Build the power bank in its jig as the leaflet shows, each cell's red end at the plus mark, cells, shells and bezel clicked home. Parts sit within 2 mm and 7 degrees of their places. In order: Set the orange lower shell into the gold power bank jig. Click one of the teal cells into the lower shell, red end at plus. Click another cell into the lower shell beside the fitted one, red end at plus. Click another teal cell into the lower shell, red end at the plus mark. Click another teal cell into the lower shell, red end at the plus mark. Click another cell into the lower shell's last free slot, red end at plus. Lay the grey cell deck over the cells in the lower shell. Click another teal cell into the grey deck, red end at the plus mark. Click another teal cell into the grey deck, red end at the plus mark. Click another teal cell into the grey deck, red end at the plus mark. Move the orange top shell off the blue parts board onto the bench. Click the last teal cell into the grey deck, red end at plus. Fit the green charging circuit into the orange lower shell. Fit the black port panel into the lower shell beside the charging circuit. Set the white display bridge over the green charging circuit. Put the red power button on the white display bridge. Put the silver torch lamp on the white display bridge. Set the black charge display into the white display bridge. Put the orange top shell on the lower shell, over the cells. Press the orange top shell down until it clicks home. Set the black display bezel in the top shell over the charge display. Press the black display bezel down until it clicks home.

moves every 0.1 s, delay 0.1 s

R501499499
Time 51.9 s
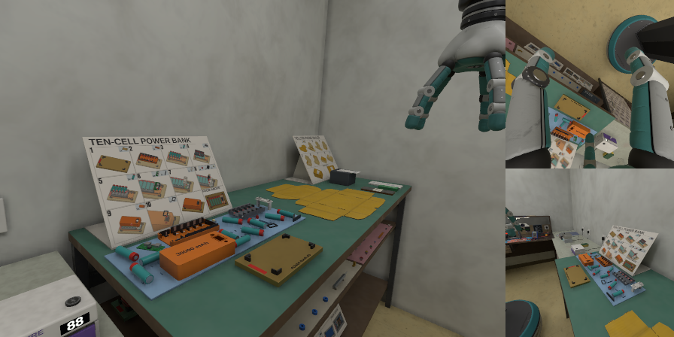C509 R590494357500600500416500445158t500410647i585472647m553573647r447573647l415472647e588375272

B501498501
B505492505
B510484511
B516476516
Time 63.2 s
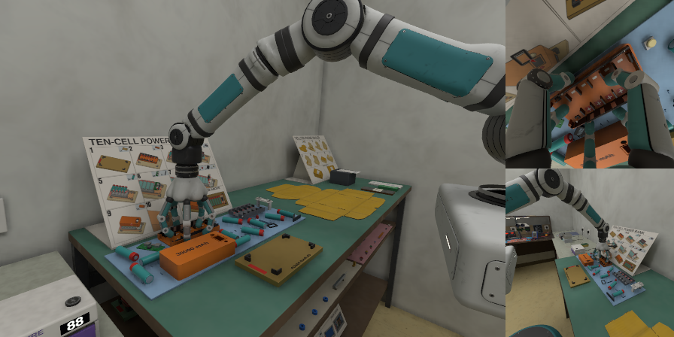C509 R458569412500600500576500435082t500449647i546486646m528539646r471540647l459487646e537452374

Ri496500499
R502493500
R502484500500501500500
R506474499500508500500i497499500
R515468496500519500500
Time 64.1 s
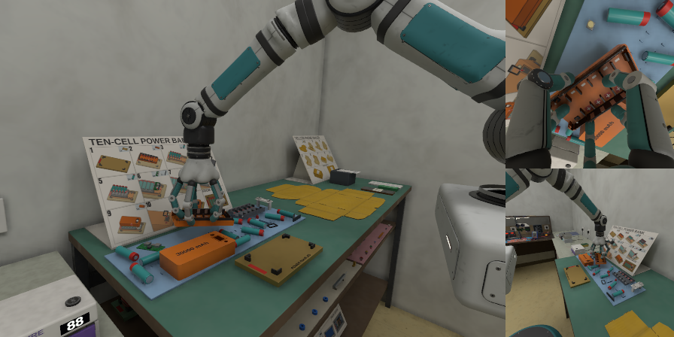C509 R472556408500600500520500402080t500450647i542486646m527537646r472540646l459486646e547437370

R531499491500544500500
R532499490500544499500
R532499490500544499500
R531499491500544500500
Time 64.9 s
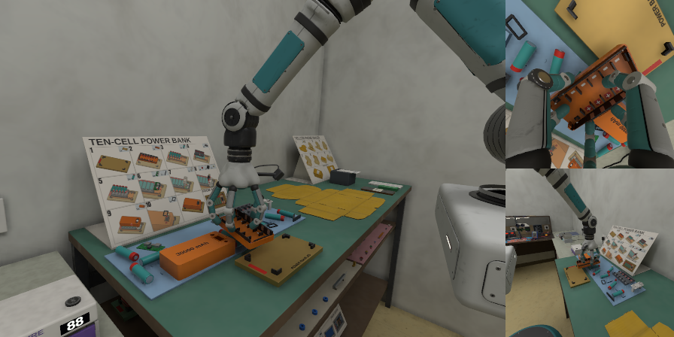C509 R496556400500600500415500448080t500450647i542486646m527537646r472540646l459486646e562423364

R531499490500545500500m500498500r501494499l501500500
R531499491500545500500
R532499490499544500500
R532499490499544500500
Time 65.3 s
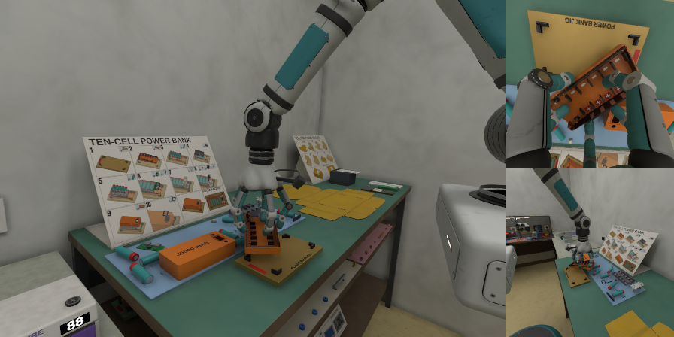C509 R509556395500600500401500512080t500450647i542486646m527537646r471539646l459486646e570418361

R530501491500542500500
R527506492500538500500
R520511494499527500500
R510514497499514499500
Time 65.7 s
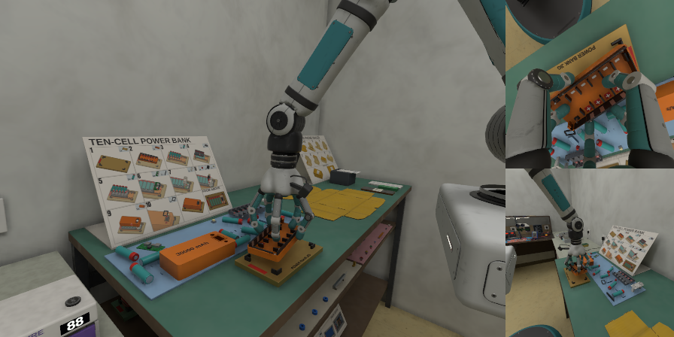C509 R520559392499600500421500561080t500450647i542486646m527537646r471539646l459486646e574416360

R504511499500505499500
R501505500
R501500500
hold
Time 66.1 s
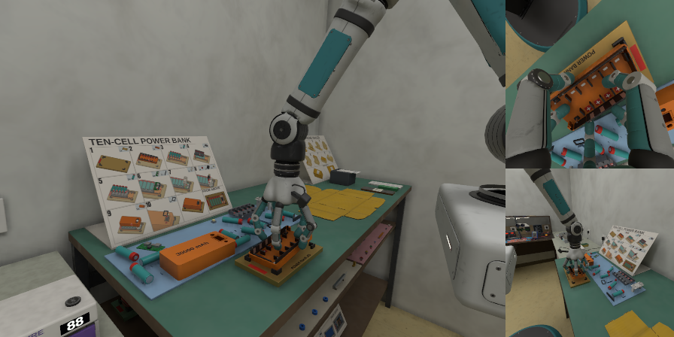C509 R521562391500600500424500564080t500450647i542486646m527537646r471539646l459486646e572417361

hold
hold
R503502501496499505500
R504506502493499510500
R504508503494500509500
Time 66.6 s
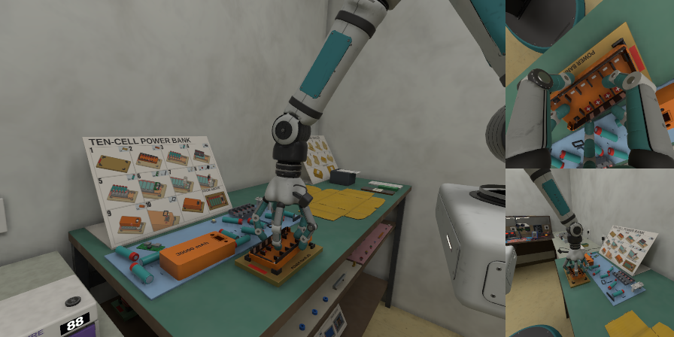C509 R521564392492599494423498564081t500450647i542486646m527537646r471539646l460486646e573417363

R502508502497500505500
R501509501498499502500
R502509500499500501500
R501510500
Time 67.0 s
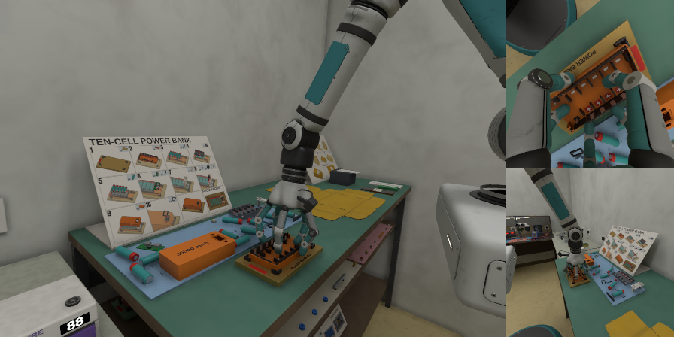C509 R521566392489599491423497564080t500450647i542486646m527537646r471539646l460486645e572418365

R501513500m498497500r504495500l498500501
R501513500
hold
hold
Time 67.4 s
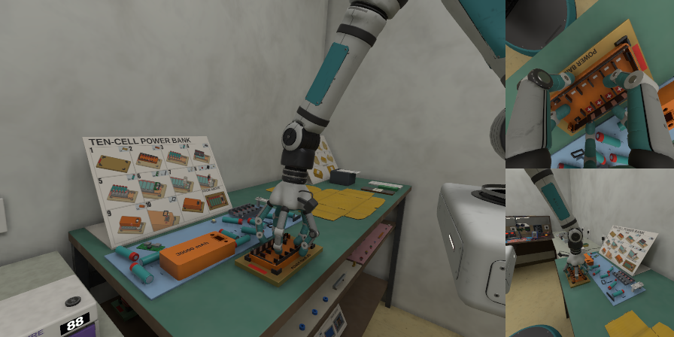C509 R522567392489599491423497564080t500450647i543486645m528537646r473539646l461486643e572418366

R500508499t500503499i499500500m499499499r501497499l499500501
R500505499t500501500i499500500m499500500r499500500l500500501
R500501499t500499500i501500500m500501500
R501496499m501501500r499501500l499500500
R501487499t500499500i502499500l498499500
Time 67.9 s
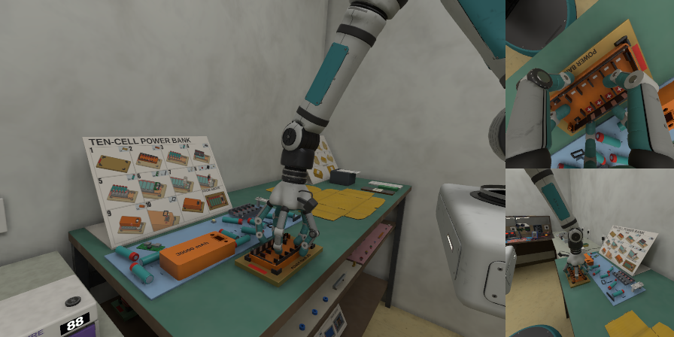C509 R522566392489599491423497564082t500448647i543486645m527538646r472540646l461486644e573418365

R501478500t500499500i502499500m502501500r499501500
R501477500t500498500i504499501m502503501r498502500l495499501
R501481500t500499500i504499501l493498502
R501489500t500501500r498501500l493499502
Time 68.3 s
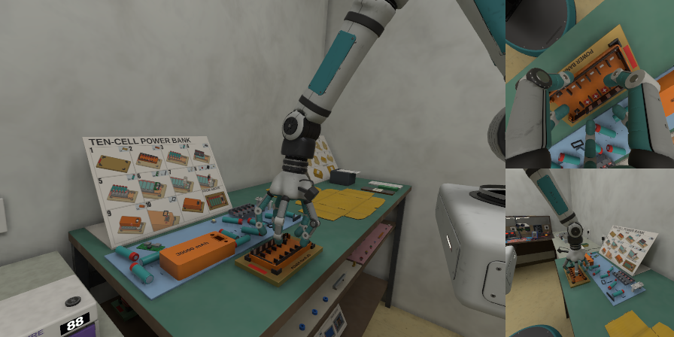C509 R522558392489599491423497564086t500447647i546485645m529540646r471542646l457485644e578415361

Rt500501500i502499501m501502500l495499502
R501499500
hold
Ri501500500l499500500
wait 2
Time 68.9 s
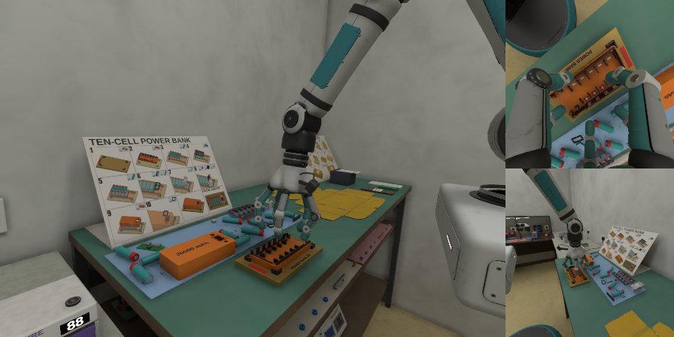C509 R521557392489599491423497564088t500448647i550484646m531542647r470542646l451484646e579414360

R501500500
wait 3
Rt500498501i503499501m501501501r498502501l496499501
Rt500489502i514495501m506509502r493509502l483495502
Rt500478503i540487497m514520503r485520503l464488499
Rt500468500i547485491m518525500r481526500l450483488
Rt500476498i546485482m516522497r484522497l455485482
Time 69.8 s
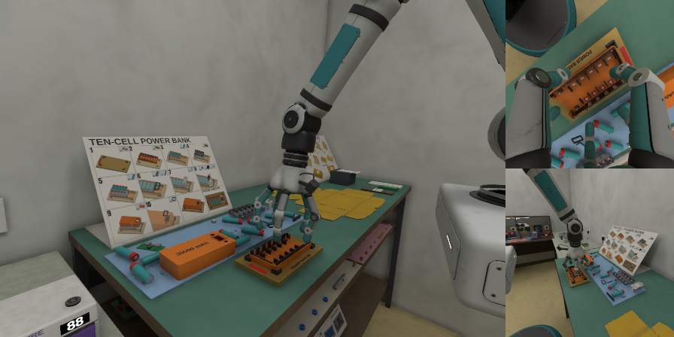C509 R521557392489599491423497564132t500426650i583473646m543560650r456560650l417473647e579414360

Rt500483497i525492487r491513497l475492487
Ri513496491r496505498l489497492
Rt500497499i506498495l493498495
Ri505498496m501501500
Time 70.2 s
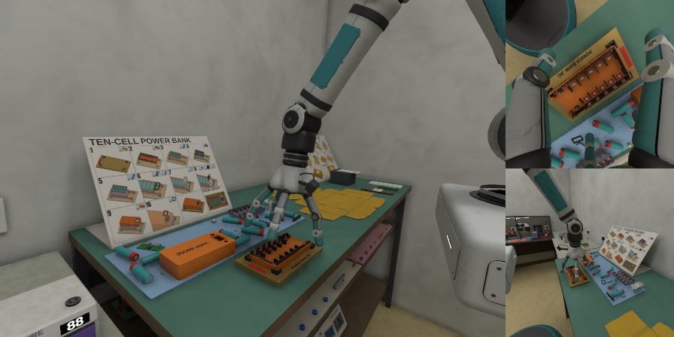C509 R521557392489599491423497564158t500409647i609465633m552572647r447573647l392465633e579414360

R501498500t500504500m498497500r502497500
R501496500t500507500m496494500r504494500
R500494500500499500500t500510500m494491500r506492500
R499492499t500510500m494491500r506492500
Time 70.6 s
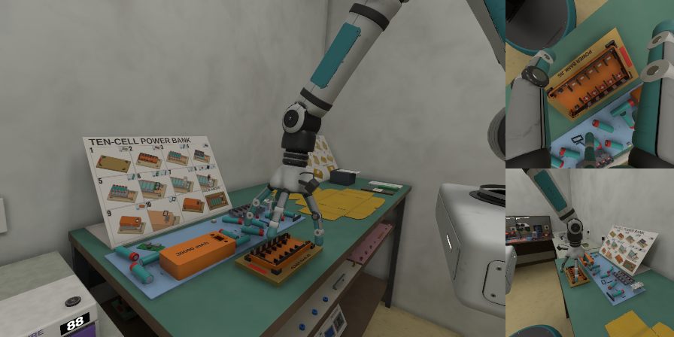C509 R521556392489599491423497564152t500415647i613463629m549568647r450568647l387463629e580414360

R496493498500497500500t500509500m494491500r506492500
R493496497500495500500t500507500m494491500r506492500
R490499496500494499500t500505500m493491500r507491500
R488499495500493499500t500505499m493491500r507491500
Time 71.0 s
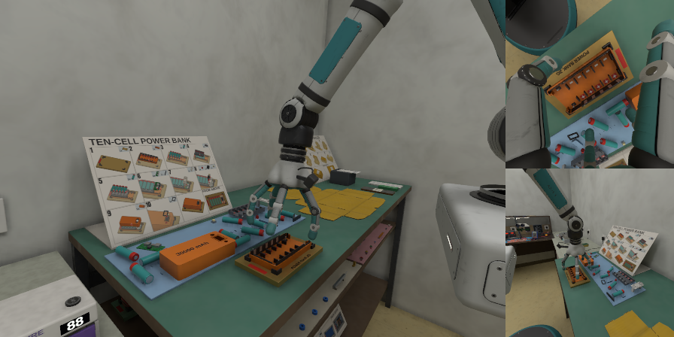C509 R519554391490599491420497559128t500427647i613463629m542557647r458558647l387463629e579414359

R486499494500492499500t500506499m493491500r507491500
R485499495501491499500t500508500m493491500r507491500
R484500494501491499500t500508500m493491500r507491500
R484499493500491499500t500509500m493490500r507490500
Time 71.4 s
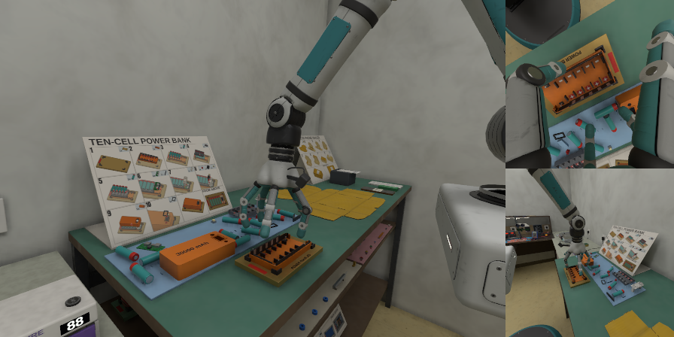C509 R512554389493599491413498549104t500434647i613463629m534546647r466547647l387463629e574416359

R483499493500490499500t500509500m493490500r507490500
R484499494500490499500t500508500m493490500r507490500
R484499494501490499500t500509500m493490500r507490500
R484499494501490499500t500509500m493490500r507490500
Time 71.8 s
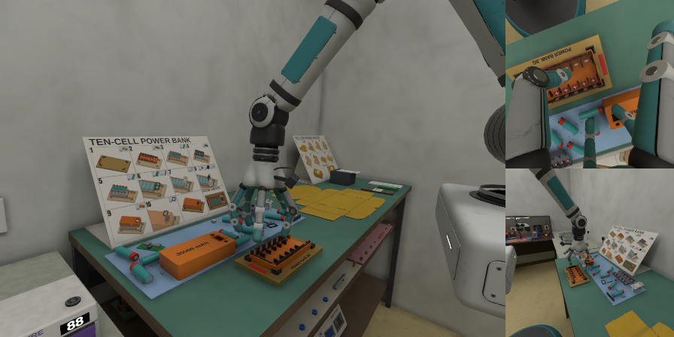C509 R504554385497600491406500534075t500446647i613463629m524534647r475534647l387463629e569418359

R483499493500490499500t500511500m493490500r507490500
R483499493500491500500t500511500m493490500r507490500
R484499493501491500500t500511500m493490500r507490500
R484499494501490499500t500511500m496495500r503495500
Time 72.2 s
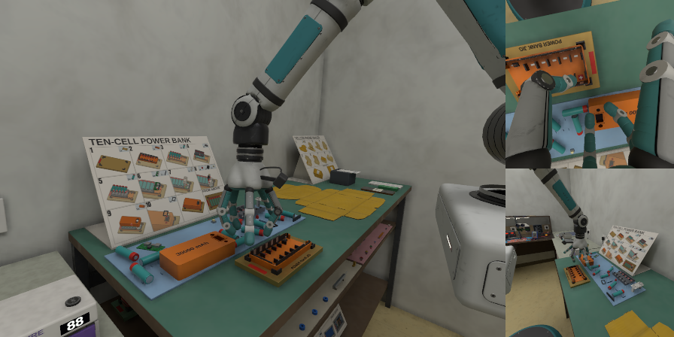C509 R497554383499600491402501522051t500458647i613463629m517524647r482525647l387463629e564420359

R484499493501490499500t500511500m497496500r504495500
R483499494501490499500t500511500
R484499493501490499500t500511500
R484499493501491500500t500509496i499501501m494492496r506492496l502501502
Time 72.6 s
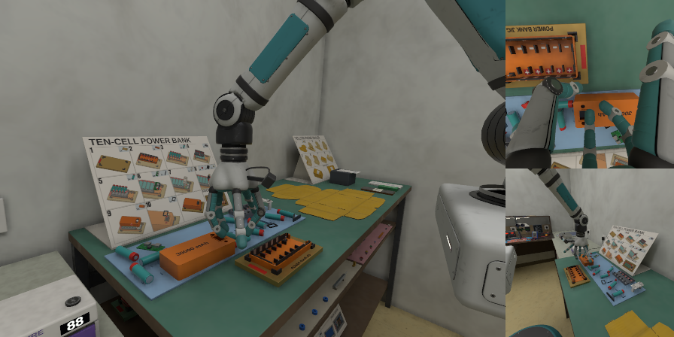C509 R489554379503600493400503505032t500473647i613463629m514519647r487519647l387463629e559423358

R484499493501491500500t500501499i500501500m499499499r500499499l500500499
R484499494501490499500t500501501i500500499r499501500l500500499
R483499494501490499500t500500502i501499499l499499499
R483499494501490500500
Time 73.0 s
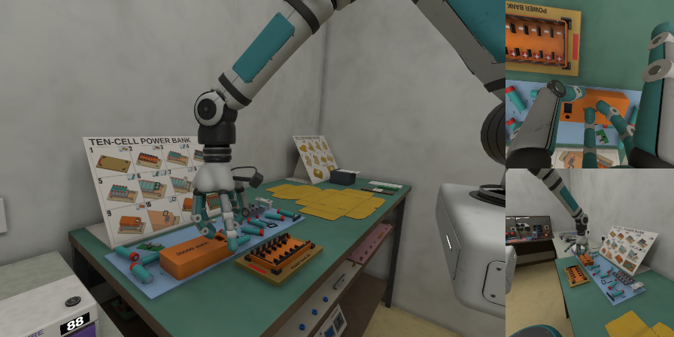C509 R481554377505600495401504491027t500477647i612464629m512517646r487517646l388464629e554427356

R484499493501490500500
R484499493501491500500
R484499493501491499500
R484499493501490499500
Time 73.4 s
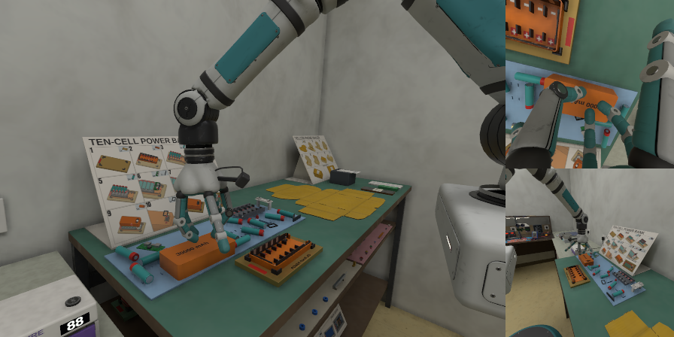C509 R474554374507600497403506477028t500478647i613463629m513517646r487518646l387463629e549430355

R484499494501490500500
R484499494501490500500
R484499493501490500500
R483499493501491500500
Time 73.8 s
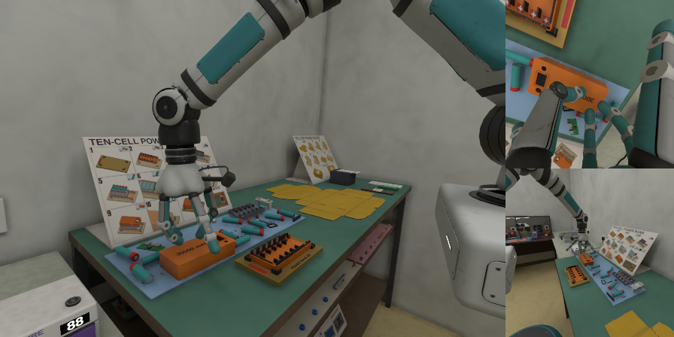C509 R467554371508600500407507464028t500478647i613463629m513517646r487518646l387463629e544434353

R483499494501491500500
R484499493501490500500
R484499493502490500500
R484498493502490500500
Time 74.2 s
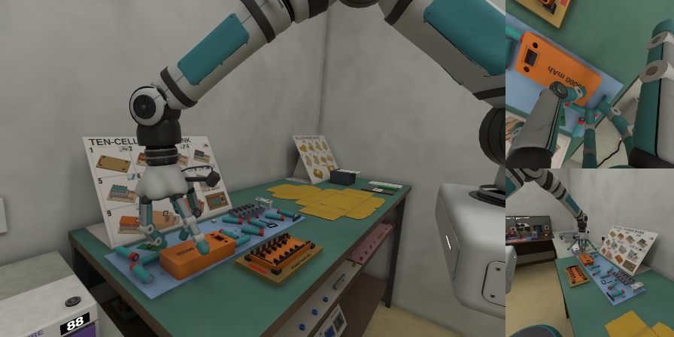C509 R460554368508600503413508451028t500478647i613463629m513517646r487518646l387463629e540438351

R484499493501490500500
R484500494501491501500
R486503494501492500500
R488505495501492500500
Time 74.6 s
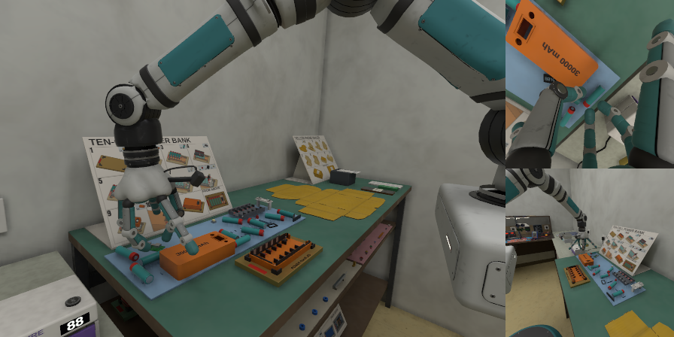C509 R452554365507600506421509440028t500478647i613463629m513517646r487518646l387463629e536443350

R490508496501494501500
R493509497501496501500
R497509498500497500500
R499508499500498500500
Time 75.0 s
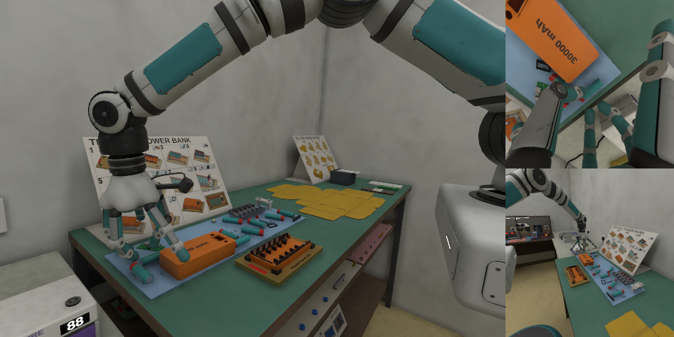C509 R448558364507599508426510434028t500478647i613463629m513517646r487518646l387463629e533447349

R500508500
R500506500
R501504500
R501503500
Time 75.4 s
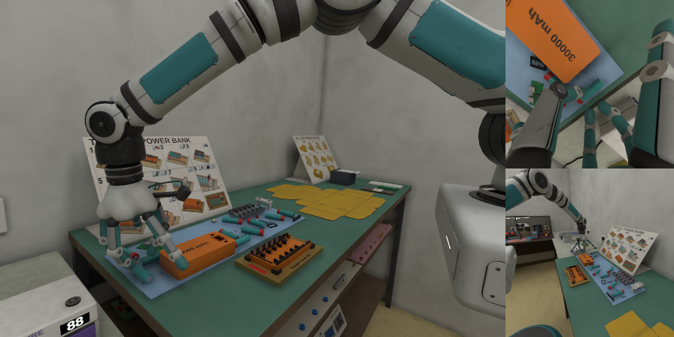C509 R447562363507599508427511433028t500478647i613463629m513517646r487518647l387463629e532449349

hold
hold
hold
hold
hold
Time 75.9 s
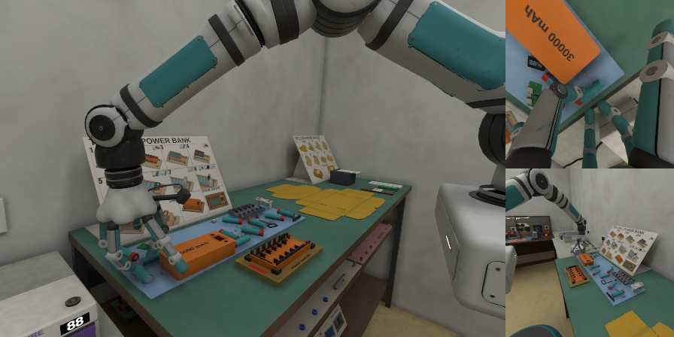C509 R447562363507599508427511433028t500478647i613463629m513517646r487518647l387463629e531449349

hold
R501506501
R501512501
R501514501
R501510501
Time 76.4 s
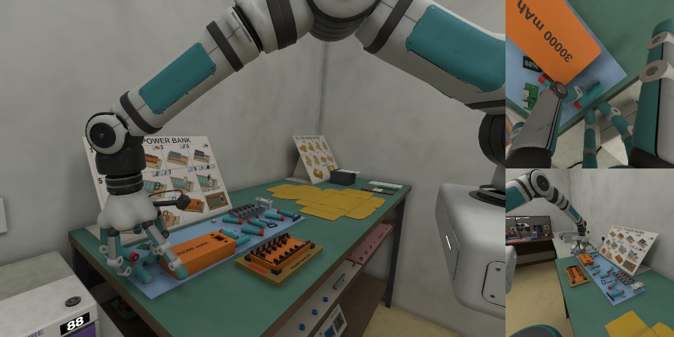C509 R447567364507599508427511433028t500478647i613463629m513517646r487518647l387463629e530452349

R501506501
hold
R501498500
hold
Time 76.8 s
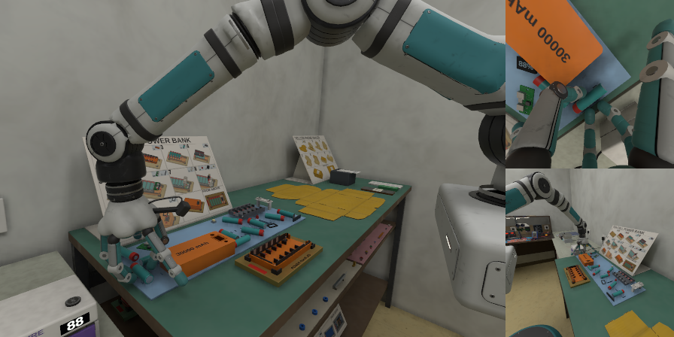C509 R447568364507599508427511433028t500478647i613463629m513517646r487518647l387463629e529453349

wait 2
Rt500503500m499498500r502497500
Rt500505500m498497500r503496500
Rt500505500r503496500
Rt500505500m497497500r503496500
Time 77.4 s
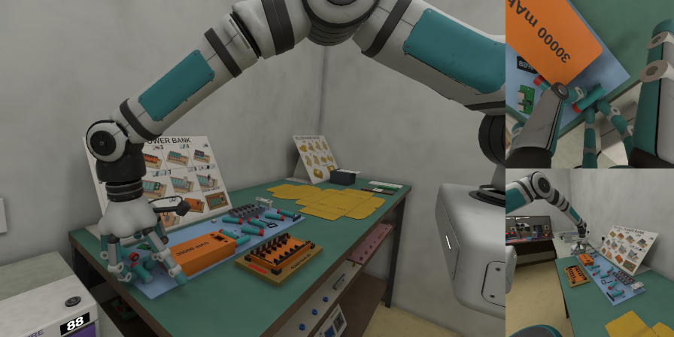C509 R447568364507599508427511433021t500482647i613463629m511515646r489515647l387463629e529452349

Rt500505500m497497500r503496500
Rt500500499m498497501r503496500
Rt500499499m498496500r500499499
Rm497496500
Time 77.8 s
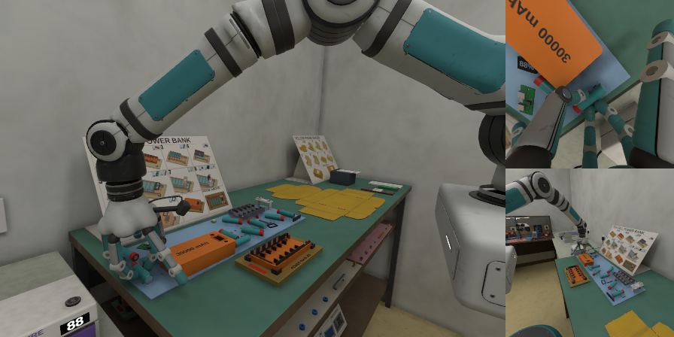C509 R447568364507599508427510433016t500483647i613463629m509513647r491513648l387463629e529452349

Rm497495500
Rm497496500
Rt500503499m499498498r502497499
Rt500506497i497501503m498496496r503496498l504502503
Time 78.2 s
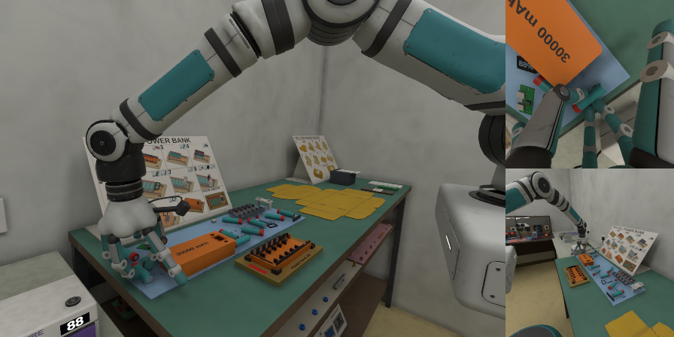C509 R447568364507599508427510433013t500482646i613463629m507510647r491512646l388463630e529452349

Ri495502504r503496498l506502505
Ri495502505l506502505
Rt500505498i496502504l505502504
Ri494502505l505502504
Ri497501502r502496498l505502504
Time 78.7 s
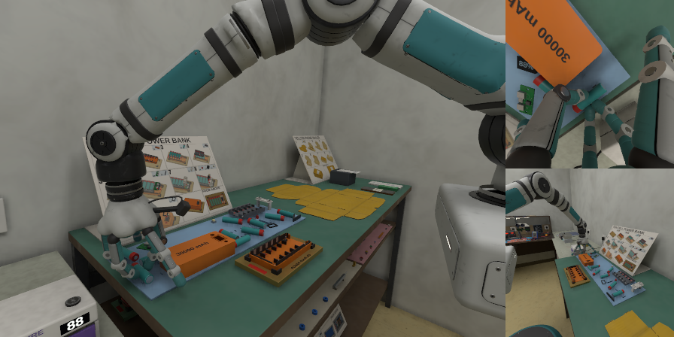C509 R447568364507599508427511433012t500483646i607465635m507509646r492512646l395466636e529452349

hold
Rl504501503
hold
hold
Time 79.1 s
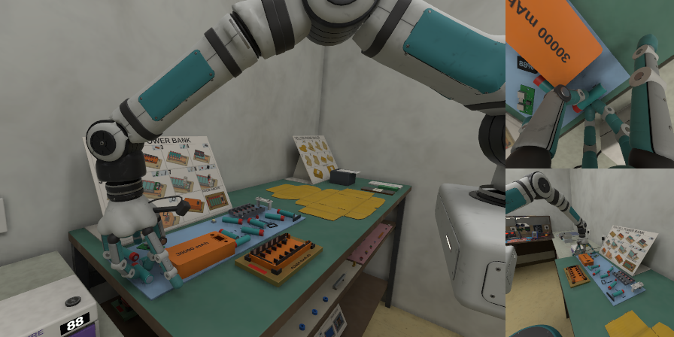C509 R447568364507599508427511433012t500483646i601467639m507509646r492511646l400467639e529452349

R502490500
R505480501500500501500
R517473503500500502500m498497499
R531473506500500503500t500502499i504499497m497498499r502498499l501500501
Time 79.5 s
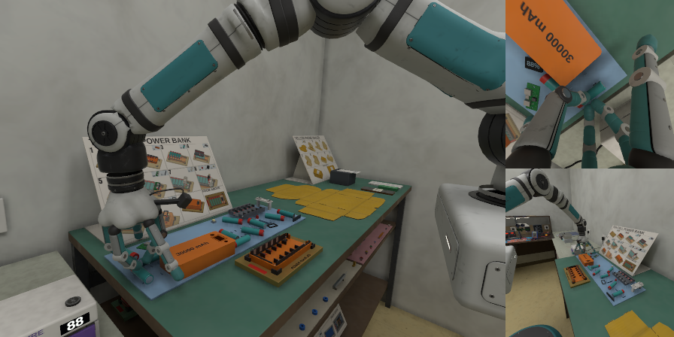C509 R451560364505600508427509433005t500488644i601467639m506506645r492508645l400468640e533446349

R541481508500499504500t500497502i512496490m500503502r500503502l487496489
R530493506499499503500t500500503m499500502r502500502
Rm498499502
Rt500504501m496496502r503497501
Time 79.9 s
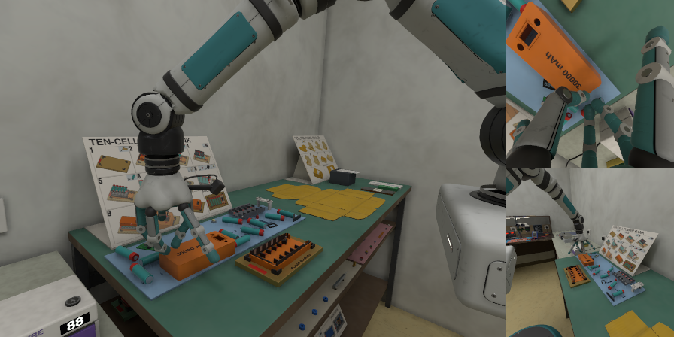C509 R461557366501600507427506432006t500487647i612464630m506507648r493509647l389464630e542435350

Rt500505500m495495502r504496500
Rt500506500r505494502
Rt500502500m497498500l500500501
Rt500496500m503507499r500502497
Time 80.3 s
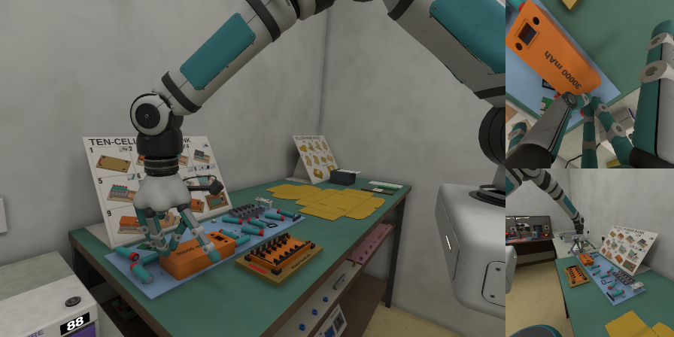C509 R460557366502600507427506432001t500492647i613464629m506505650r493507652l387463629e542436350

R501498500t500492499m504509497r498506495l500500501
R501497500t500490499m504509495r495510497
R501496500t500489500m508514500r493512498
R501496501t500489500m508511499r493511499l499500499
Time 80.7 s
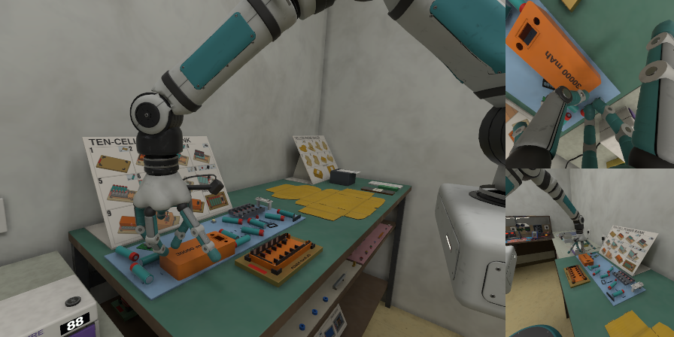C509 R460557366502600507427506432018t500482646i613464629m510513646r490514647l388464630e542435350

R502495501t500490500m507510500r494508499
R502495500t500494500
R501496500l498499498
R501496500
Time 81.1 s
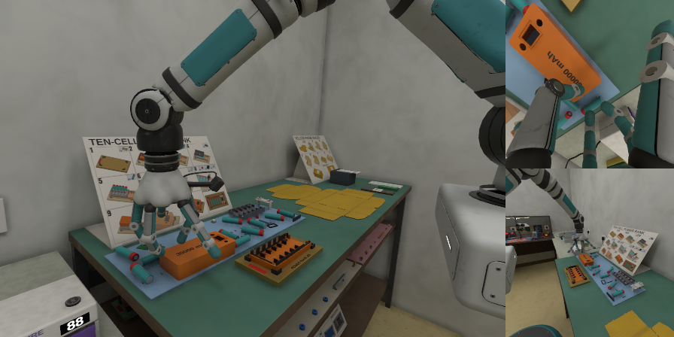C509 R460555366502600507427506432039t500472647i613464629m516522646r484522646l389464631e543435350

R501496500
R502496500
R501497500
R501497501
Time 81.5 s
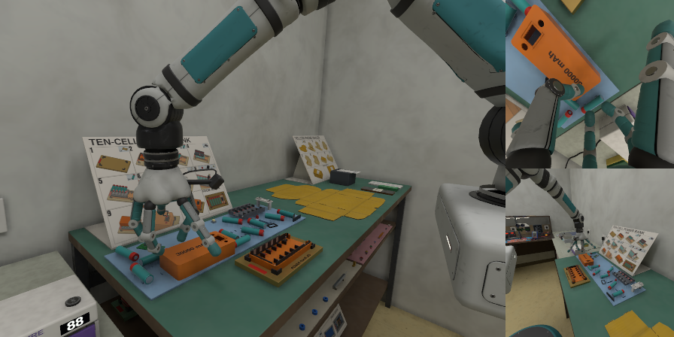C509 R460554366502600507427506432039t500472647i613464629m517523646r484522646l387463629e543434350

hold
hold
R502498500
hold
R501498500
